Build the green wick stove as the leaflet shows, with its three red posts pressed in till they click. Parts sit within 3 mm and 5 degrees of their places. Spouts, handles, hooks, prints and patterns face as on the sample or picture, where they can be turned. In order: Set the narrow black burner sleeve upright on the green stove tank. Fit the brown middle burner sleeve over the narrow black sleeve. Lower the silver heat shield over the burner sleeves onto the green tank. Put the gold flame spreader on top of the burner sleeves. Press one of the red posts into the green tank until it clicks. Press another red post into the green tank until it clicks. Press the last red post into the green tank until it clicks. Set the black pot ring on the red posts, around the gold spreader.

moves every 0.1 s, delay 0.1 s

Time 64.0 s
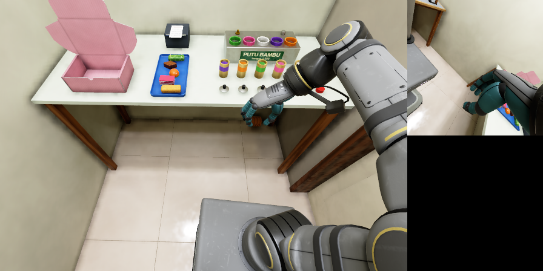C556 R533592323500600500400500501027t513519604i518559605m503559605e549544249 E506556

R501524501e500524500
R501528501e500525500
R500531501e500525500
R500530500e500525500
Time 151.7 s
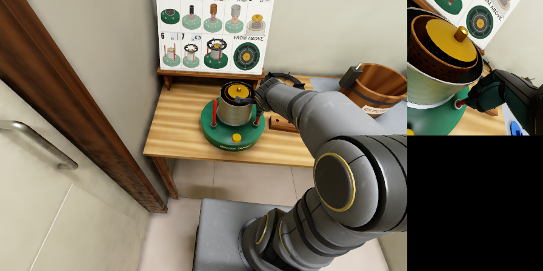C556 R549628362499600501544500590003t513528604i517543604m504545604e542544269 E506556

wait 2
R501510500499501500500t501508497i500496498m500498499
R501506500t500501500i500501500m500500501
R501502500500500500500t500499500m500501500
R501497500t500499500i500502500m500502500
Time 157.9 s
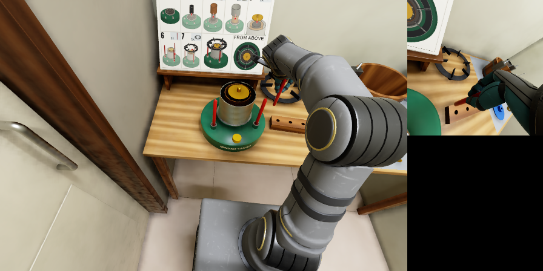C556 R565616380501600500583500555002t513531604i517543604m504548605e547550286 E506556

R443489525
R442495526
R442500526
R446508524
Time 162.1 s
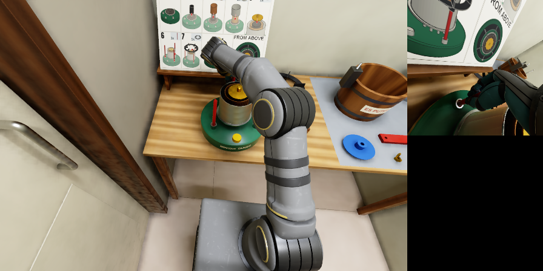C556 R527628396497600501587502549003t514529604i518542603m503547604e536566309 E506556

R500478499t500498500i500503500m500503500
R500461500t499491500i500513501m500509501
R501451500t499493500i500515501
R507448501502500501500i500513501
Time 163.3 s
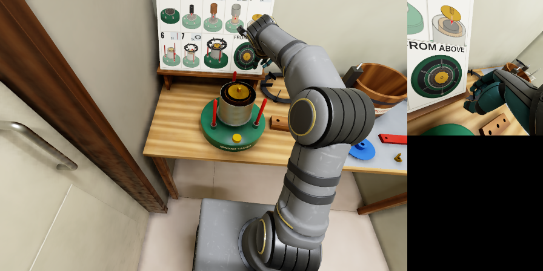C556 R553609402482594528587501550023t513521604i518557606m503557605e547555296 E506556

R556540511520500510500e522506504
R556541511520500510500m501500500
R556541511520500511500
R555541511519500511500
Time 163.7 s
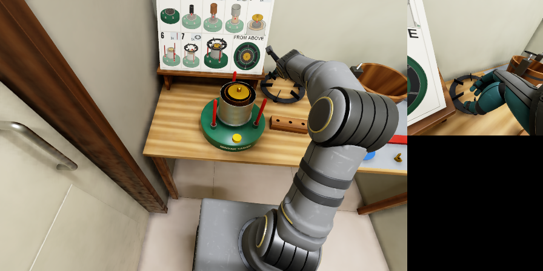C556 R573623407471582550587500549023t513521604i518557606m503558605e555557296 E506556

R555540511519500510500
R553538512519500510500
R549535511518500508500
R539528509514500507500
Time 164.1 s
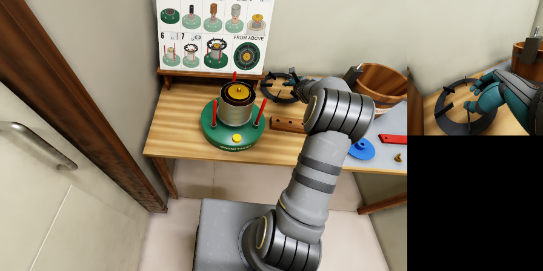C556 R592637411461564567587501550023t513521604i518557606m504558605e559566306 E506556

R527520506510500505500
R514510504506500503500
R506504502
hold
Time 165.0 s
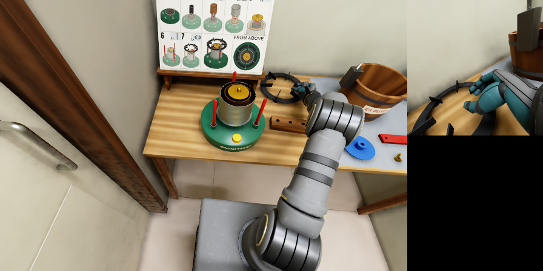C556 R603645414457550575587500550023t513521604i518557606m504558605e567578311 E506556

R500518500
R500521500t500503500i500496500m500497500
R500519501t500505500i500494500m500495500
R500516500i500494500
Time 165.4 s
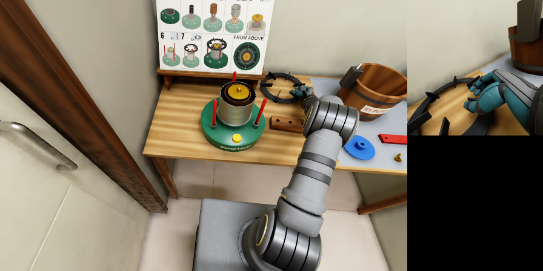C556 R603651414457550575587500550021t513522604i518556606m504556605e567581313 E506556

R500509500t500504500i500494500m500495500
R500504500t500504500i500494500m500495500
Rt500504500i500494500m500495500
Rt500504500i500493500m500495500
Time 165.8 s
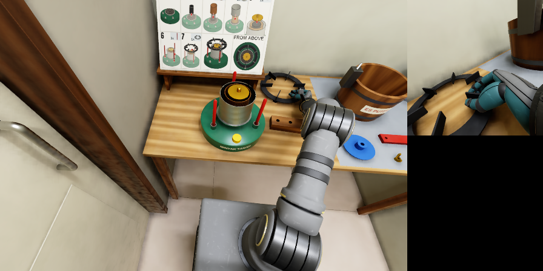C556 R603655414457550575587500550009t513527604i518549606m504550605e568584314 E506556

Rt500504500i500494500m500495500
Rt500505500i499497499m500495500
Rt500505500m500495500
Rt502517493i498487494m500495497
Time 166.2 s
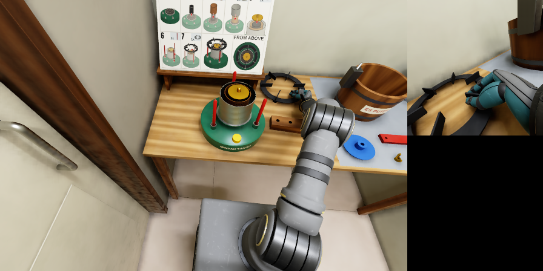C556 R603655414457550575587500550001t513531605i518545606m504545606e568584314 E506556

Rt504531482i497476487m500491493
Rt504532481i498475487m500490493
Rt504532482i498475487m501489494
R500499499501500500500
R500494500503500500500
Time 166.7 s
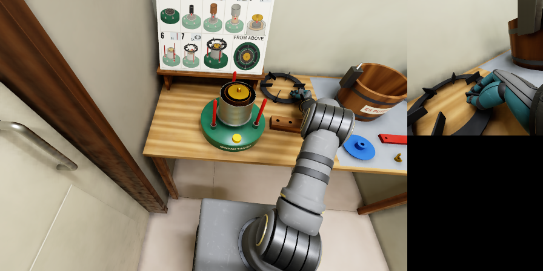C556 R603655414457550575587500550000t513533604i518543606m504544604e568584314 E506556

R500487500506500501500t505536478i496474485m497489494
R501476500512500503500t506539473i496472482m497488493
R502468500516500504500e501494497
R502461500520499505500e501494496
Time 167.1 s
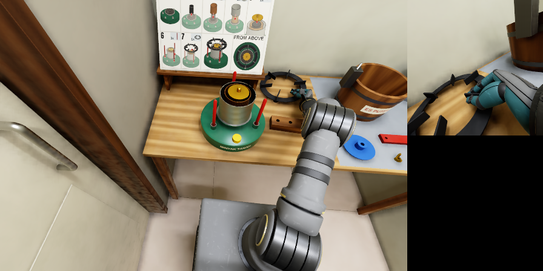C556 R603651414456545578587498550000t513532604i518542605m507543604e568583314 E506556

R502458500522499506500t509542469i496470480m499487492
R502457500523498506500i496469479
R502456500523497506500i496468478m500488493
R501456497519494505500
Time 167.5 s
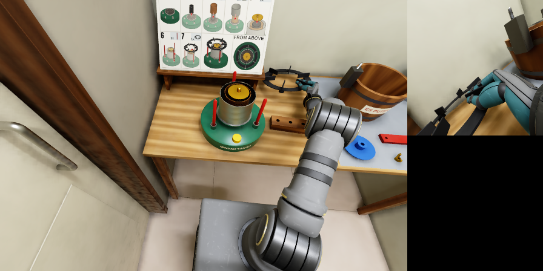C556 R604637414453521586587491549000t512533604i518543606m504542604e569581312 E506556

R500455492515491504500
R498451484509486503500
R497448478505481502500
R496445475502478501500
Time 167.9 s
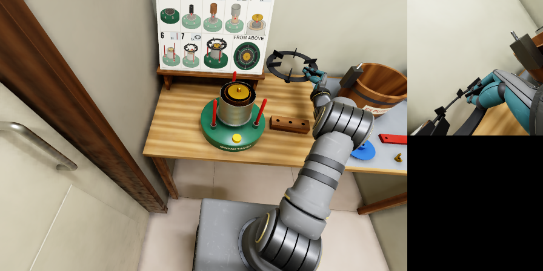C556 R603620412444503583582486555000t512533604i518543606m504542604e571578309 E506556

R495445474500477501500
R494446474500477501500
R491448474500477501500m500489494
R485456476500477500500
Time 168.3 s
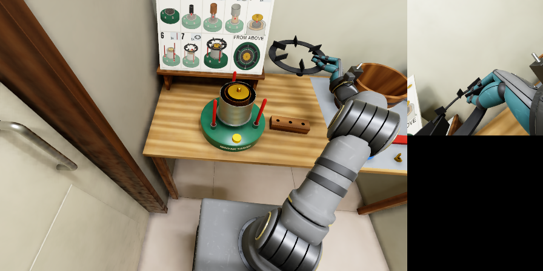C556 R601601403424501565564486575000t512533604i518543606m504542604e573570302 E506556

R476463479500476500500
R466475481500476501500
R457483483500476501500
R449492485500477501500
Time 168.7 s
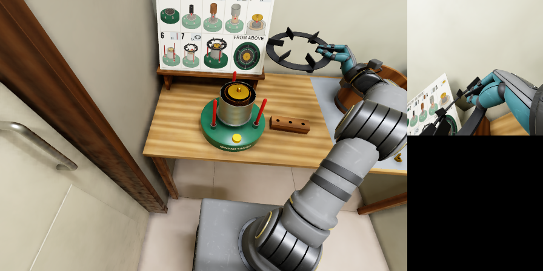C556 R593588394409502541540486590000t512533604i518543606m506543604e573567299 E506556

R444496487500477501500
R441499487500477501500
R440500487501476501500
R440500487500476501500
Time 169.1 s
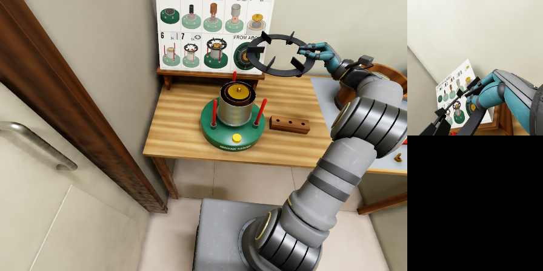C556 R574585388401502514514486598000t512533604i518543606m506543604e569565299 E506556

R441501488500476501500
R445505489500477500500
R451512491500477500500
R462521493500478500500
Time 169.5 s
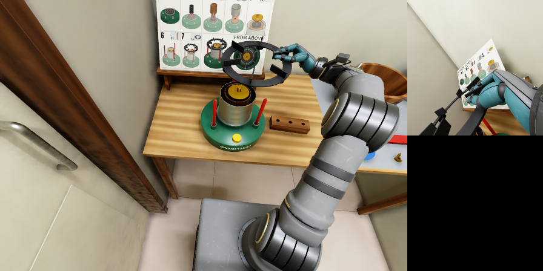C556 R553586382401502485485486598000t512533604i518543606m506543604e565564301 E506556

R473527496500479501500
R485527498500484501500
R493522500499489501500
R498513500499494501500
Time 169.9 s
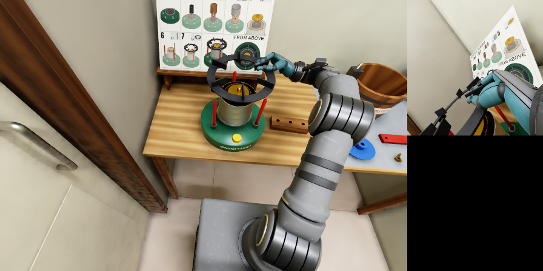C556 R542595379408502461461486591000t512533604i518543606m506543604e564572308 E506556

hold
hold
R500499500
hold
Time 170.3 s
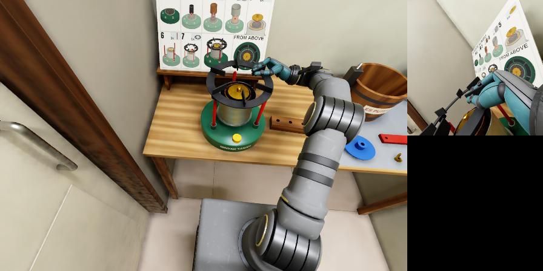C556 R542598379410502456456486589000t512533604i518543606m506543604e565576311 E506556

hold
Rt509542468
R500499499499500501500
R501500500497500501500
R502502501496501501500
R503505501495501501500
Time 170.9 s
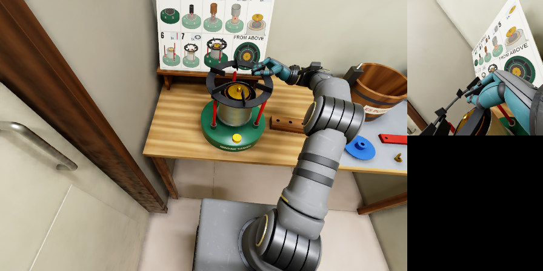C556 R541598379410501456456487589000t513533604i518543606m506543604e565576311 E506556

R503508501
R502510500
R501510500499500501500
R500510499
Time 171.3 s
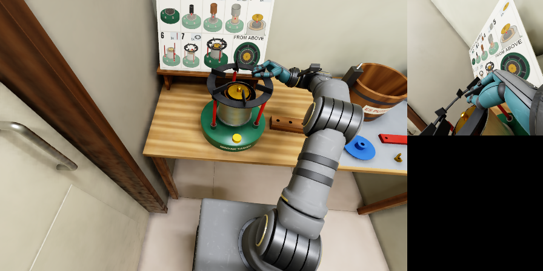C556 R542601380410499457457490590000t513533604i518543606m506543604e565577311 E506556

R500510499
R500510499
R500509500
R500506500
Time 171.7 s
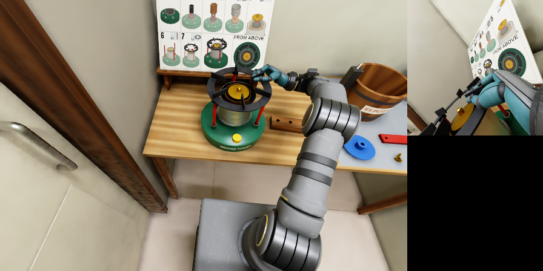C556 R542605379410499457457490590000t513533604i518543606m506543604e565578312 E506556

hold
hold
hold
R500500499500500500500t505524488i498482491m499493497
R500499499t499500500i500499500m500499500
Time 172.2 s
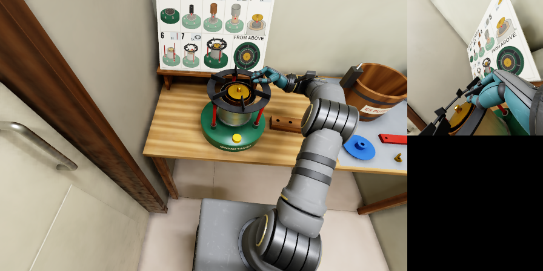C556 R542607380410499456457490590000t513533604i518543606m506543604e566579313 E506556

R500498499t500499500i500501500m500501500
R500497500t500499500i500501500m500501500
R501493500t500499499i500501499m500502499
R503488501t500501499i500499499m500500499
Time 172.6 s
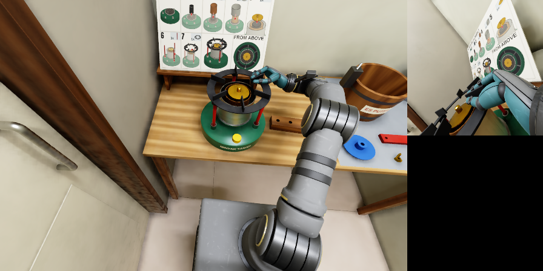C556 R542606380410499456457490590002t513531604i518546606m506545605e566579313 E506556

R507478503500500498500t500495499i500507499m500506499
R511470505501501496500t500488500i499514499m500512501
R515462507504501492500t500483501i500518500m499518501
R518460508505501490500t500482501i500519500m498520501
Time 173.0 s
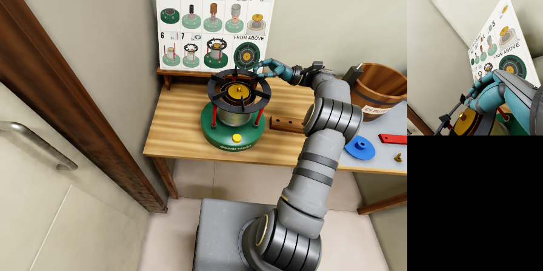C556 R545598381410502457457491590016t512524604i518554605m506553604e566578312 E506556

R517465507505501490500t500482500i500518500m499519500
R513475506504501492500t500487500i500513500m498514500
R507486503i500508500
hold
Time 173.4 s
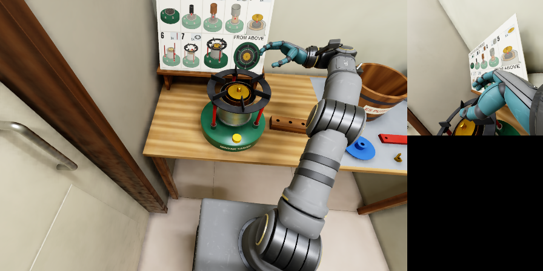C556 R550588383410516458457491590056t512505604i518574605m504574605e567578311 E506556

hold
hold
hold
hold
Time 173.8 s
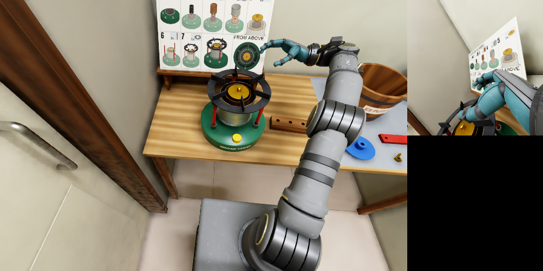C556 R551587384410516458457491590060t512503604i518575605m503576605e567578311 E506556

hold
hold
hold
hold
